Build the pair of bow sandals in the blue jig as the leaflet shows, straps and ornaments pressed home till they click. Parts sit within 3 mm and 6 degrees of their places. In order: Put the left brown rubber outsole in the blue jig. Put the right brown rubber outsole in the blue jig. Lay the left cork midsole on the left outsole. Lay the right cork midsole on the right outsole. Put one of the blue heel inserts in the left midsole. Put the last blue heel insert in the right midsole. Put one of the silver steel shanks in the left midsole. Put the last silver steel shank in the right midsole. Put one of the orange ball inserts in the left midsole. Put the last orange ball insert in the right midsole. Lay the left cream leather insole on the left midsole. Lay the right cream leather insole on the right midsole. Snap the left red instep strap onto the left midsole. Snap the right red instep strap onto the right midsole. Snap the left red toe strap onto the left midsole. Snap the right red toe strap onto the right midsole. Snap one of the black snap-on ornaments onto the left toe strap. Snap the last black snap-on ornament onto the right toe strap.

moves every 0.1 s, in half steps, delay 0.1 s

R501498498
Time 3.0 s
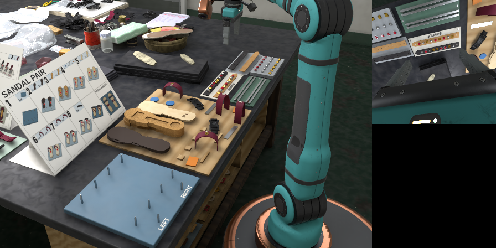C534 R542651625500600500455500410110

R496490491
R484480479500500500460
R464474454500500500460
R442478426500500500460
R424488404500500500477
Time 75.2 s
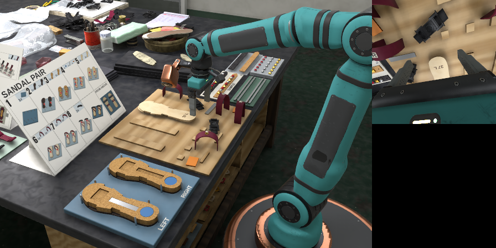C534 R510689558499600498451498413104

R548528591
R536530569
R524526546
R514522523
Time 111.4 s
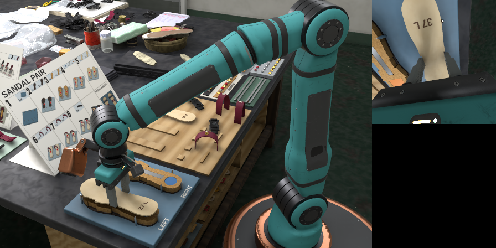C534 R448691443500600501454501411047

hold
hold
hold
R503498503
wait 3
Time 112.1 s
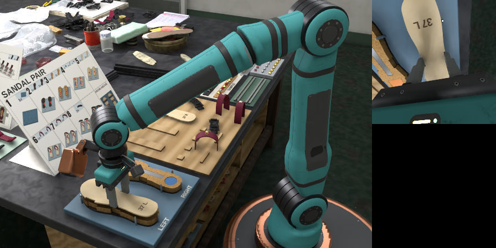C534 R448692443500600501454501411047

R504502501
R506506500
R506508500
R504508501
R502510501
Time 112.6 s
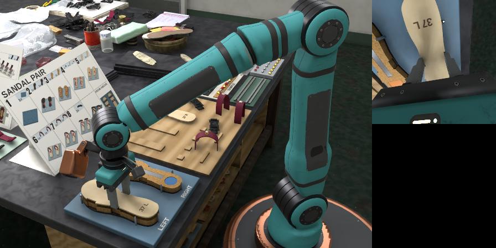C534 R449693443500600501454501411047

R502510501
R502506501
R502502501500500502500
hold
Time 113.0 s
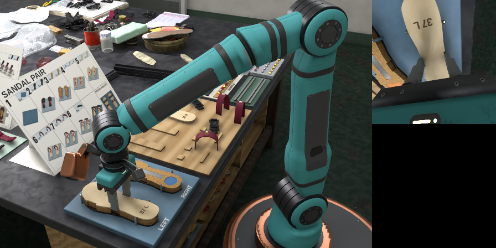C534 R449695443500600501454501411047

hold
R502498501500500500510
R502498501500500500508
hold
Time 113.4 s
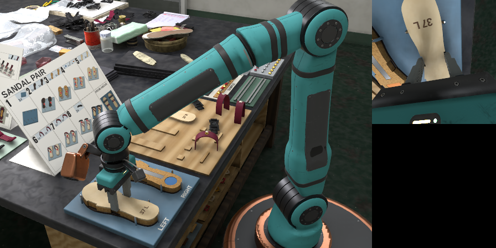C534 R449695443500600501454501411057

hold
R502494501
R502484501
R503470505500500500509
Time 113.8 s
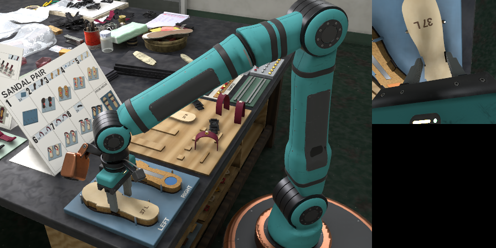C534 R449694443500600501454501411055

R506458525
R514454554
R523458591
R530464620
